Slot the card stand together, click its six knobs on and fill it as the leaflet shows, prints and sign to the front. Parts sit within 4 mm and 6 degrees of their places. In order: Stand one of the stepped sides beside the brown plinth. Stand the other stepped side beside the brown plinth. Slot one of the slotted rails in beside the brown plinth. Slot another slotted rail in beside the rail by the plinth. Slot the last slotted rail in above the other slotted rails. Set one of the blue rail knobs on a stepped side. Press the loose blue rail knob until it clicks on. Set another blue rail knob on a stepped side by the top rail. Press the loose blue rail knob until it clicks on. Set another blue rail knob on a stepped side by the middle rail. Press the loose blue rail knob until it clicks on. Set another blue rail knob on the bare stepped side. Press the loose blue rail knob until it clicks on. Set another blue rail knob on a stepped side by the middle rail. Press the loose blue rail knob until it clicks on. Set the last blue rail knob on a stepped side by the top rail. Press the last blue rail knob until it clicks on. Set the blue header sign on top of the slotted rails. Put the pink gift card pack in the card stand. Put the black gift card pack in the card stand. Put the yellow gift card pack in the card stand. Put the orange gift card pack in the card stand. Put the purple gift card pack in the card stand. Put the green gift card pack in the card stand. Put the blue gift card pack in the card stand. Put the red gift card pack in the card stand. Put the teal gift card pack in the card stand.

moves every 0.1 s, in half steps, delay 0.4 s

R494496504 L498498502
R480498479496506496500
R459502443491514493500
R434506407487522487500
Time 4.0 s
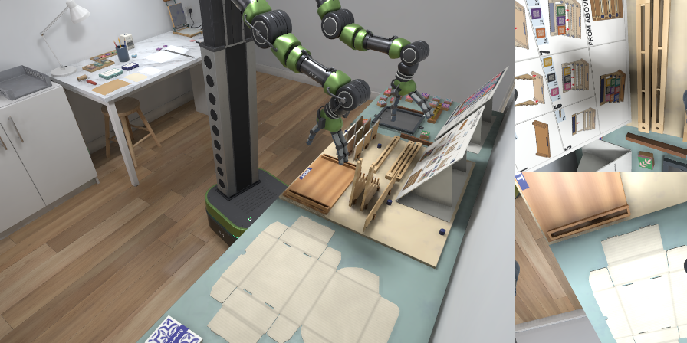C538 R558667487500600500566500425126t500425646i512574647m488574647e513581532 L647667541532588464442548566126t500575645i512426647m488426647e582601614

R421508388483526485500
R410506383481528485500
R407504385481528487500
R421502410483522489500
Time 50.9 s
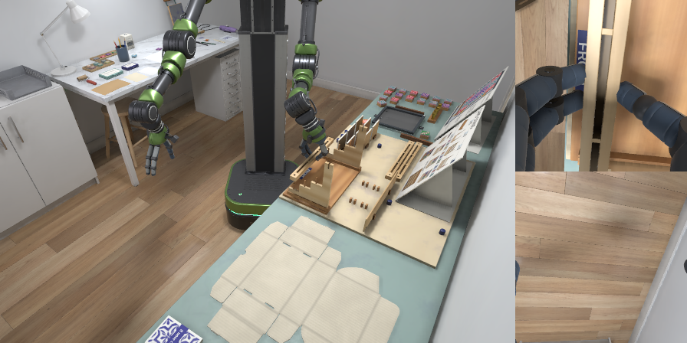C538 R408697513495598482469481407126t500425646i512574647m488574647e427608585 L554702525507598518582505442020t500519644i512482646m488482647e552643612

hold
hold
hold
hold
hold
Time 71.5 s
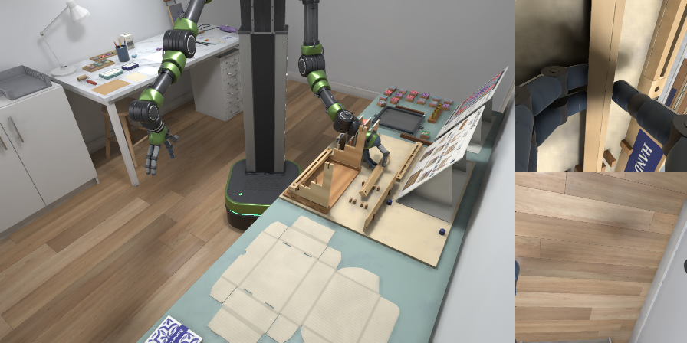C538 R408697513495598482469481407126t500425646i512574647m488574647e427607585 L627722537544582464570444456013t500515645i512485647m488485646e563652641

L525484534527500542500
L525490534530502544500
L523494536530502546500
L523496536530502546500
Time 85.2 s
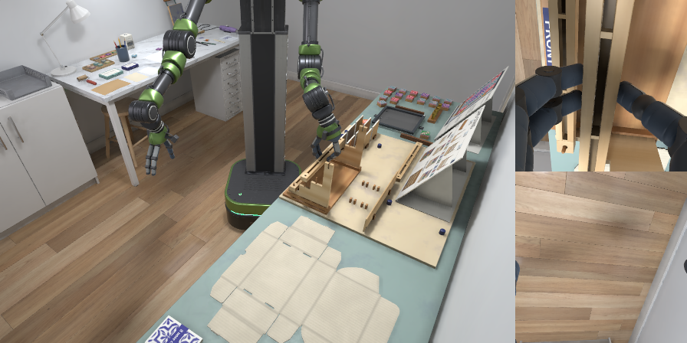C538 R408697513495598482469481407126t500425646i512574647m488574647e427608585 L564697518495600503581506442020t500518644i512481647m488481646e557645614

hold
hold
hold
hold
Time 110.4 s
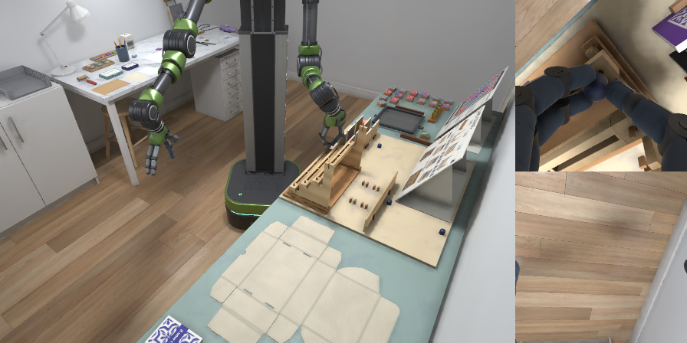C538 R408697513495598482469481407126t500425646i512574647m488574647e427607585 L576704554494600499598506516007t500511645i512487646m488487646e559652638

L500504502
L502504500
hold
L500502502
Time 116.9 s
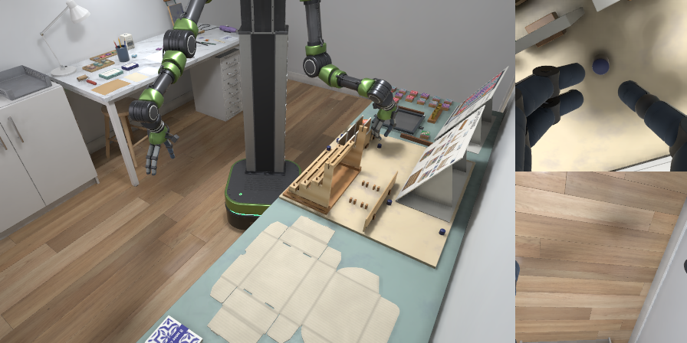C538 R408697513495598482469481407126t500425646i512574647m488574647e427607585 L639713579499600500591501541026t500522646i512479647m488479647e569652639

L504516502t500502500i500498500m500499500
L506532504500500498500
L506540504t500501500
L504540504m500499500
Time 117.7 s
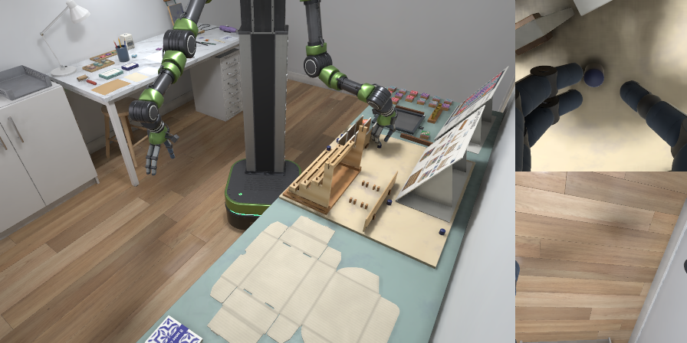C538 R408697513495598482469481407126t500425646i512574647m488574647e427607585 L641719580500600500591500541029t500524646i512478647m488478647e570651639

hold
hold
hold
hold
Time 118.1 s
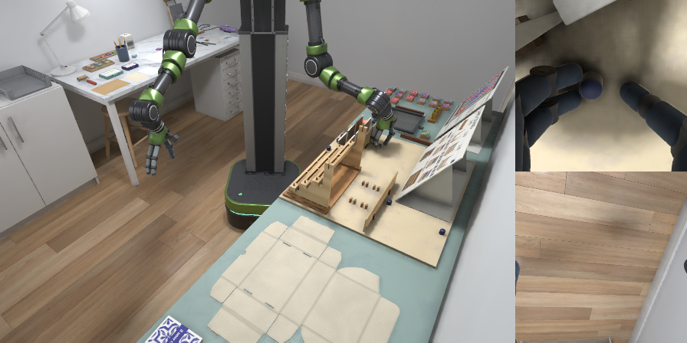C538 R408697513495598482469481407126t500425646i512574647m488574647e427607585 L641724580501600500591499541029t500524646i512477647m488478647e571651638

Lt500494500i500506500m500506500
hold
Lt500494500i500506500m500506500
Lt500494500i500506500m500506500
Lt500494500i500506500m500506500
Lt500494500i500506500m500506500
Lt500499500i500506500m500506500
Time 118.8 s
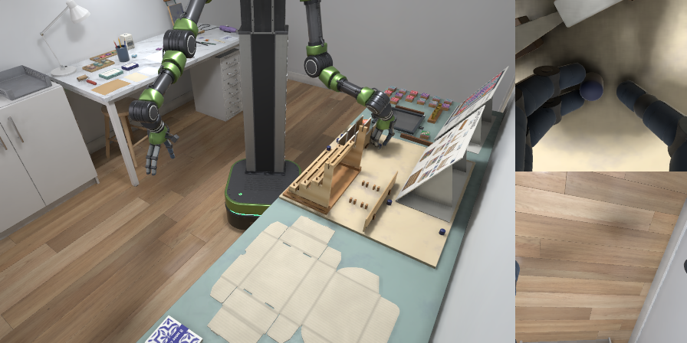C538 R408697513495598482469481407126t500425646i512574647m488574647e427607585 L641724580501600500591499541022t500520646i512481647m488481647e570651638

Lt500496499i500503499m500503499
Lt500493496i500505497m500505497
Lt500488494i500507496m500506496
L500484500m500507497
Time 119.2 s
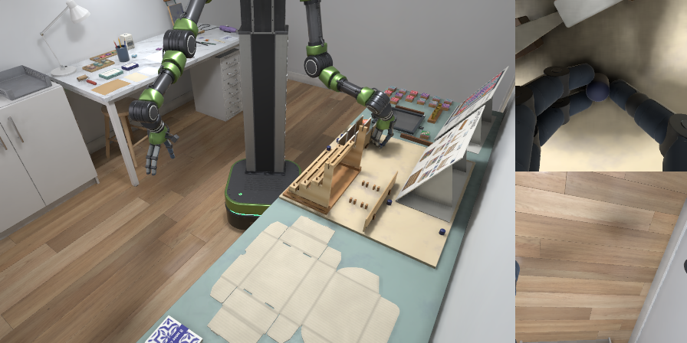C538 R408697513495598482469481407126t500425646i512574647m488574647e427607585 L641724580501600500591499541010t500514646i512486647m488487647e570651638

L498454498i500508497
L489420493t500492497
L477394484498504502500m500508497
L457384467498506502500
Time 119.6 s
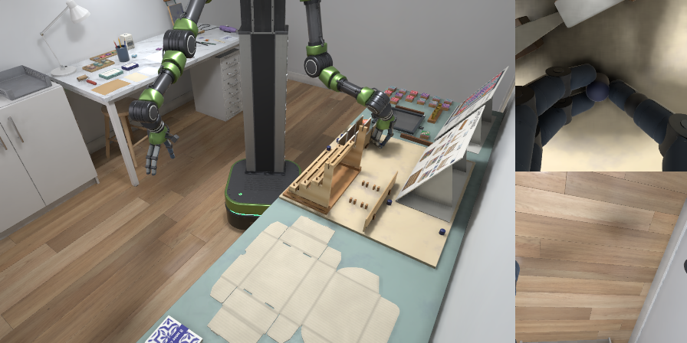C538 R408697513495598482469481407126t500425646i512574647m488574647e427607585 L641724580501600500591499541008t500512645i512487647m488488646e570651638

L438388451498510504500
L421404434500514504500
L408422423500516504500
L399434416500516504500
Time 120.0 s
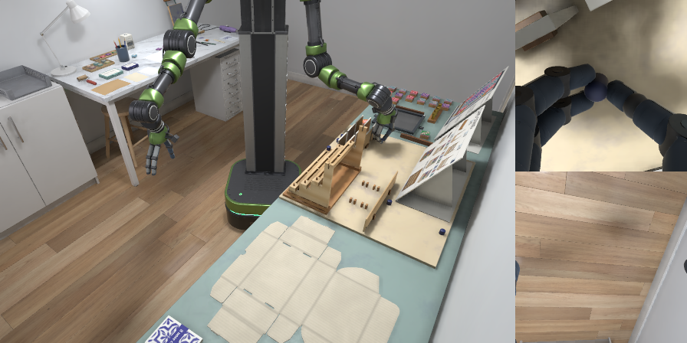C538 R408697513495598482469481407126t500425646i512574647m488574647e427607585 L639714579501600500591499541007t500512645i512487647m488488647e569652639

L393442412498518506500
L391446410498518506500
L391450410498518506500
L393454412498518506500
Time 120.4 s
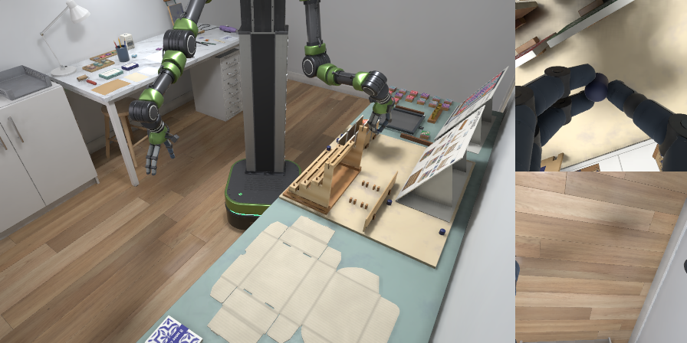C538 R408697513495598482469481407126t500425646i512574647m488574647e427607585 L629699570499600499594501535007t500512645i512487647m488488647e568651638

L399460418498516506500
L414476431498514504500
L436496447498510504500
L457510467
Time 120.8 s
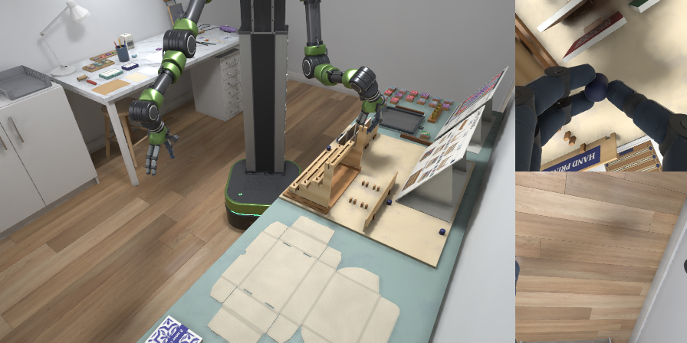C538 R408697513495598482469481407126t500425646i512574647m488574647e427607585 L612690555497600499597503526007t500512645i512487647m488488647e567650631

L477510484
hold
Li500509496
hold
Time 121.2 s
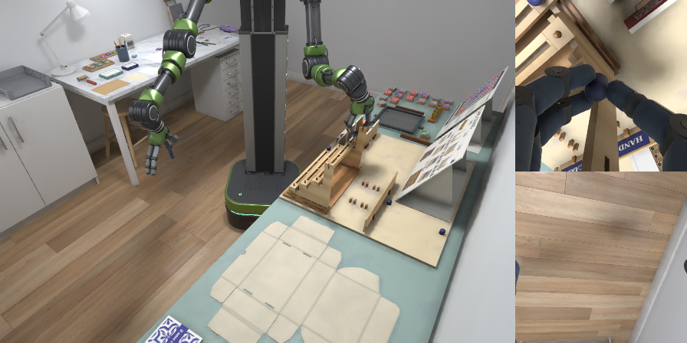C538 R408697513495598482469481407126t500425646i512574647m488574647e427608585 L598686543495600499598505518007t500512645i512487647m488488647e565648624

L500500502500502500500
hold
hold
hold
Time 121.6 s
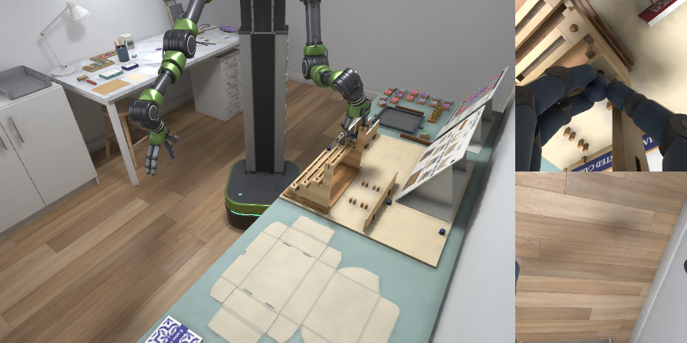C538 R408697513495598482469481407126t500425646i512574647m488574647e427608585 L595687541494600499598506517007t500512645i512487647m488488647e565648622

L500502502
L502506500
L502510500
L502510500
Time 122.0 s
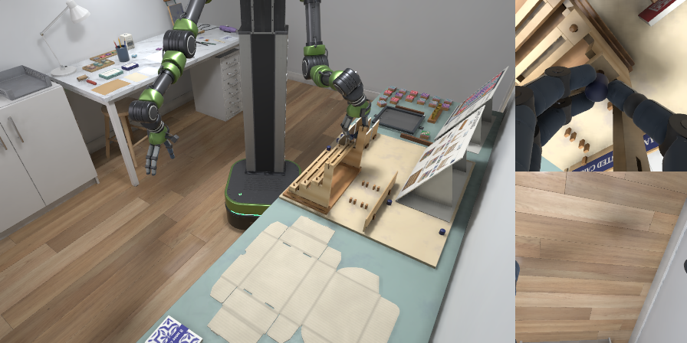C538 R408697513495598482469481407126t500425646i512574647m488574647e427608585 L595687541494600499599506516007t500512645i512487646m488488646e565648622

hold
L500504502
L502502502
L502502500
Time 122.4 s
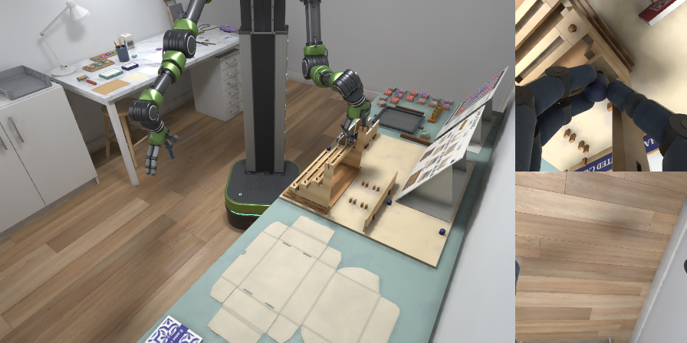C538 R408697513495598482469481407126t500425646i512574647m488574647e427608585 L595688541494600499599506516007t500512645i512487646m488488646e565648622

L500502502
L494502504
L496506504
L498508504
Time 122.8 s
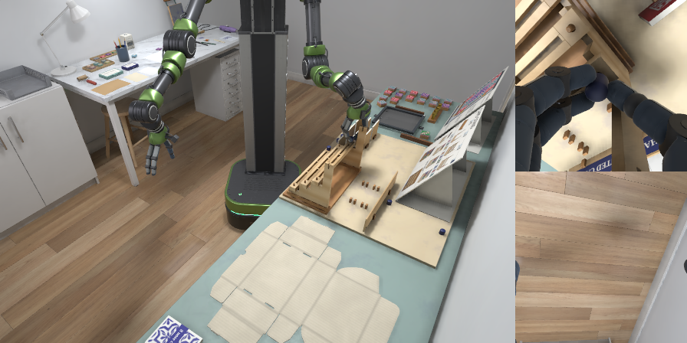C538 R408697513495598482469481407126t500425646i512574647m488574647e427608585 L595689541494600499599506516007t500512645i512487646m488488646e565648622

L502506502
hold
hold
hold
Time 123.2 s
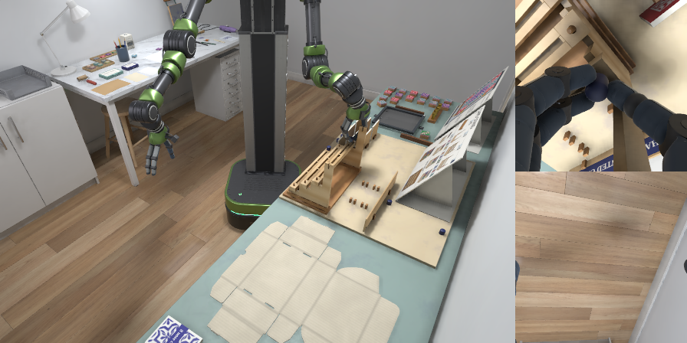C538 R408697513495598482469481407126t500425646i512574647m488574647e427608585 L595690541494600499599506516007t500512645i512487646m488488646e564648623

Lt500494498i500507498m500506498
Lt500498499i500502499m500502499
Lt500501500i500499500m500499500
Lt500502500i500498500m500498500
Lt500503500i500497500m500497500
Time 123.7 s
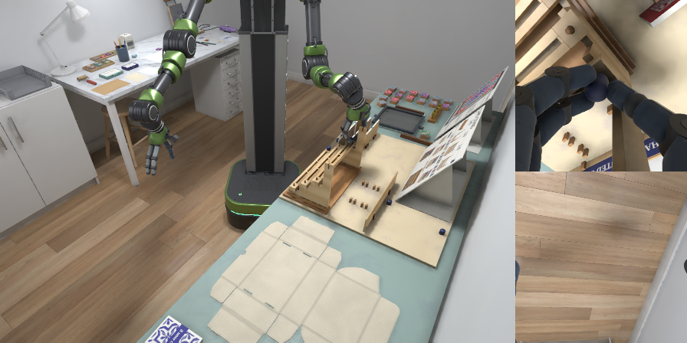C538 R408697513495598482469481407126t500425646i512574647m488574647e427608585 L595691541494600499599506516007t500512645i512487646m488488646e565648623

Lt500504500i500496500m500496500
Lt500507500i500493500m500492500
Lm500494500
Li500497500
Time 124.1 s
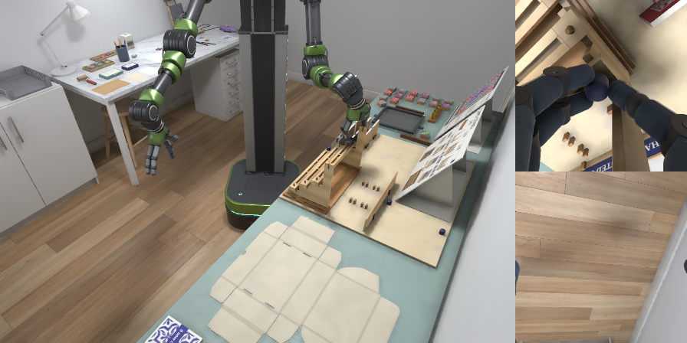C538 R408697513495598482469481407126t500425646i512574647m488574647e427608585 L595691541494600499599506516011t500514645i512486647m488487647e565648623

hold
L500496502
L500486502
L498476502
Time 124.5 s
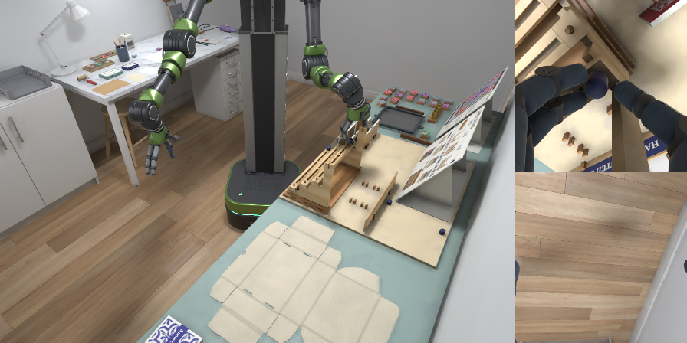C538 R408697513495598482469481407126t500425646i512574647m488574647e427608585 L595691541494600499599506516023t500520645i512480647m488481647e565648623

L484472499
L470472496
L463482495
L466494497
L478506498
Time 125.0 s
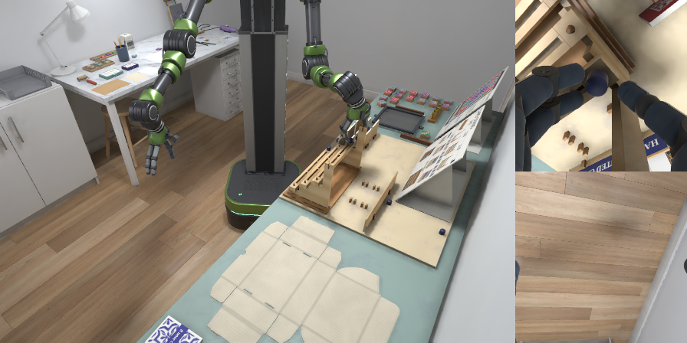C538 R408697513495598482469481407126t500425646i512574647m488574647e427608585 L595689541494600499599506516026t500522645i512479647m488479647e565648623

L490514501
L498520502
L502528504
L502528504502500502500t500502501
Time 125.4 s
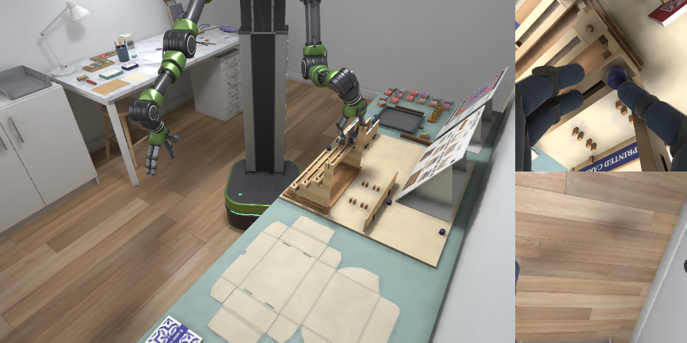C538 R408697513495598482469481407126t500425646i512574647m488574647e427608585 L590686540494600499599506516026t500522645i512479647m488479647e563648622

Lt500503502
hold
Lt500506503
Lt500507504
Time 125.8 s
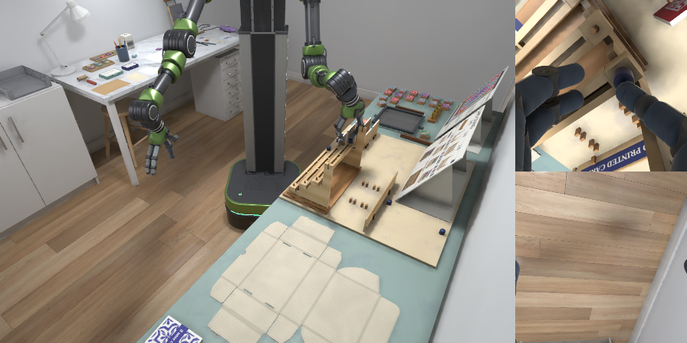C538 R408697514495598482469481407126t500425646i512574647m488574647e427607585 L589687540495600498599505516024t500520644i512479647m488479647e563648622

Lt500508504
Lt500509505
hold
L499520508t500510505
